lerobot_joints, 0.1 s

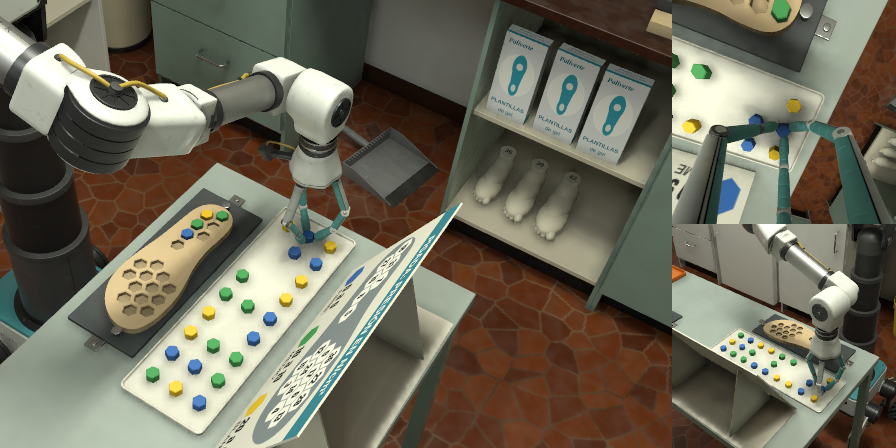R joints 71 3 -107 82 73 -71 5, 512 134 20, 0 0 -100, 17 98 0, 18, tips 0 -17 199, 13 8 199, -13 7 199. Torso joints 479. Camera 979 -755 1143, -29 61 -74, 86 51 9
{"j1.pos": 71.5, "j2.pos": 2.5, "j3.pos": -106.6, "j4.pos": 82.0, "j5.pos": 72.6, "j6.pos": -71.0, "j7.pos": 5.3, "grip.pos": 11, "thumb_x.pos": 0.0, "thumb_y.pos": -17.0, "thumb_z.pos": 198.8, "index_x.pos": 12.8, "index_y.pos": 7.6, "index_z.pos": 199.4, "middle_x.pos": -12.9, "middle_y.pos": 7.4, "middle_z.pos": 199.2, "t1.pos": 479.4}

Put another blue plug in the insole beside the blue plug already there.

{"j1.pos": 71.5, "j2.pos": 2.5, "j3.pos": -106.6, "j4.pos": 82.0, "j5.pos": 72.6, "j6.pos": -71.1, "j7.pos": 5.3, "grip.pos": 1, "thumb_x.pos": 0.0, "thumb_y.pos": -15.8, "thumb_z.pos": 199.8, "index_x.pos": 9.4, "index_y.pos": 5.5, "index_z.pos": 199.3, "middle_x.pos": -9.4, "middle_y.pos": 5.7, "middle_z.pos": 199.1, "t1.pos": 479.4}
